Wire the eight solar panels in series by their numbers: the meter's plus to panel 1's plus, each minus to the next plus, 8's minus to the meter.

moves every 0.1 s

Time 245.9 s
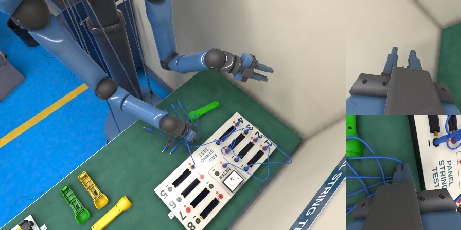C564 R532749340558582506561463430002e429696376 L596674378596527489471587461028e497711427

R499495503
R498489506
R497483508
R497479510
R496478511
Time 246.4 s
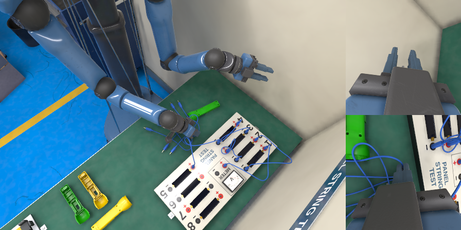C564 R531742343558582506561463430002e427698378 L596674378596527489471587461028e497711427

R496478510
R496478510
R497478510500499499500
R496477510
R496475510499500498500
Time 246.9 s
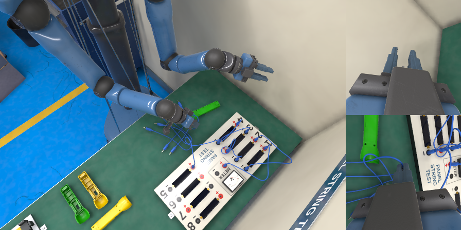C564 R528730349558581506561462430002e425700381 L596674378596527489471587461028e497711427

R496474510499500497500
R495474511499500497500
R495473511499500497500
R495473510499500497500
R495473510499500497500
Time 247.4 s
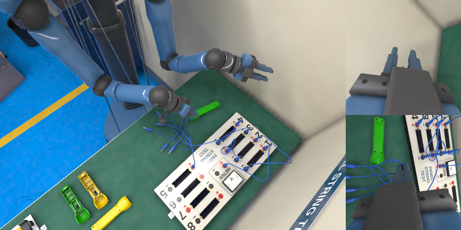C564 R526716354562578504558457431002e423702384 L596674378596527489471587461028e497711427

R495474510499500497500
R495474510499500497500
R495474510499500497500
R495477509
R496483507499500498500
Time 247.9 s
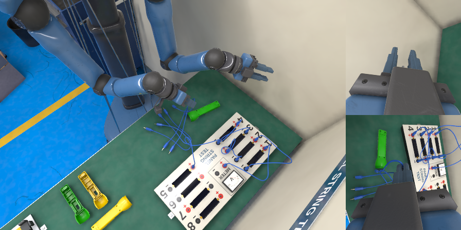C564 R523702359567575503556452432002e423702385 L596674378596527489471587461028e497711427

R498490504
R499495502
R500497501
hold
hold
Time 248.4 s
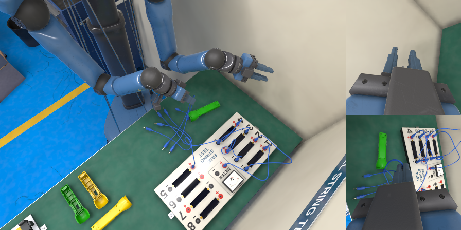C564 R522698361568574502555451432002e423702385 L596674378596527489471587461028e497711427

hold
hold
R499494501500499499500
R498488502499499497500
R497482503498500496500
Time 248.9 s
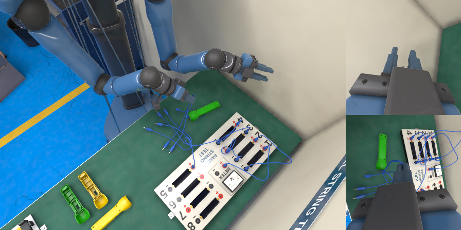C564 R522695362569572502555450433002e423702385 L596674378596527489471587461028e497711427

R497478504498500496500
R497476505498500495500
R497476505499500495500
R497477505499500495500
R497476504498500495500
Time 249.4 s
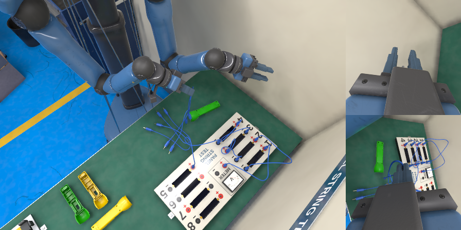C564 R520683364575566500550443435002e424701385 L596674378596527489471587461028e497711427

R496476504498500495500
R496476505498500495500
R497480504498500496500
R498485503499500497500
R499491502
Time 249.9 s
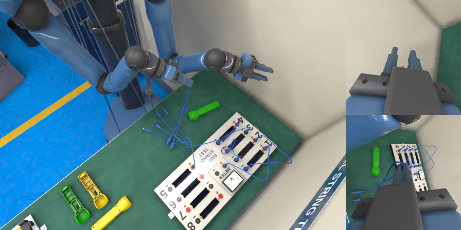C564 R519672366580560497545437437002e426700385 L596674378596527489471587461028e497711427

R500495501
hold
hold
hold
R499499500
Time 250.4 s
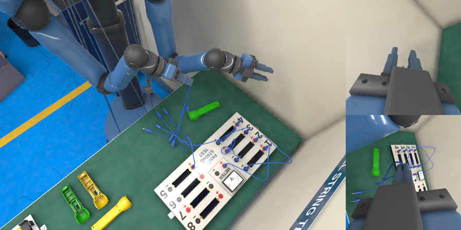C564 R519671366580559497545437437002e427700385 L596674378596527489471587461028e497711427

hold
hold
R500500500
hold
hold
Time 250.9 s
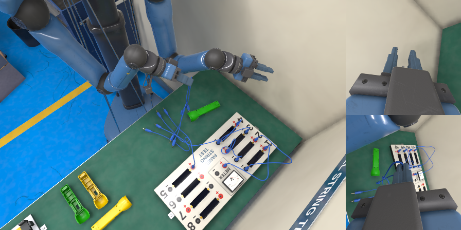C564 R518670366580559497545437437002e427700385 L596674378596527489471587461028e497711427

hold
hold
hold
hold
hold
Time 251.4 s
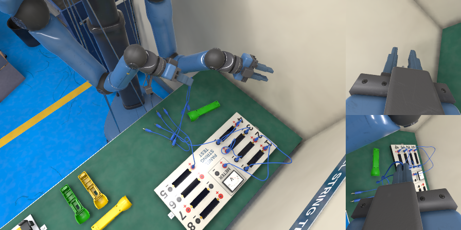C564 R518671366580559497545437437002e427700385 L596674378596527489471587461028e497711427

R500496500e499497500 L500496500e499497501
R500489500e499490500 L500489500e499490501
R500481500e500483500 L499481501e499482501
R499476501e501478500 L499476501e500479500
R499473501e502477499 L500474500e502478498
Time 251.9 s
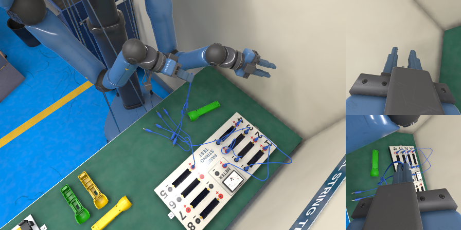C564 R518663366580559497545437437002e427693385 L596667378596527489471587461028e497704426

R500475500e502478499 L500475500e502479498
R500478500e500479500 L500478500e500480500
R500484500e496482501 L500483500e497480503
R500491500e494488502 L500491500e496486504
hold
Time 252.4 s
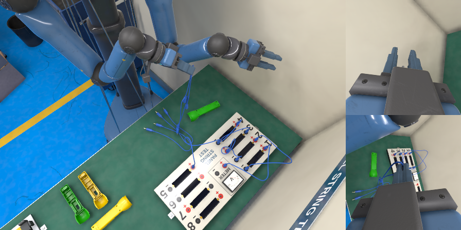C564 R519653366580559497545437437002e427682385 L596656378596527489471587461028e497693427

hold
hold
hold
hold
hold
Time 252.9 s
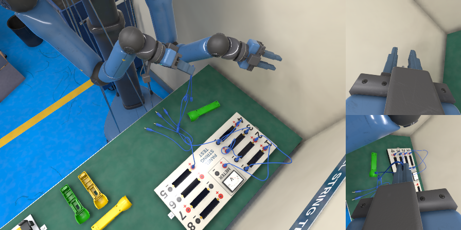C564 R519653366580559497545437437002e427682385 L596657378596527489471587461028e497693427

hold
hold
hold
hold
hold
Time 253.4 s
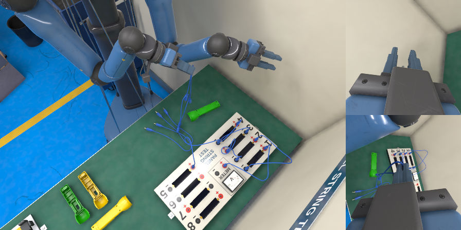C564 R518653366580559497545437437002e427682385 L596656378596527489471587461028e497693427

hold
hold
R499505504500496500500
R499511507500492500500
R499517509500488500500
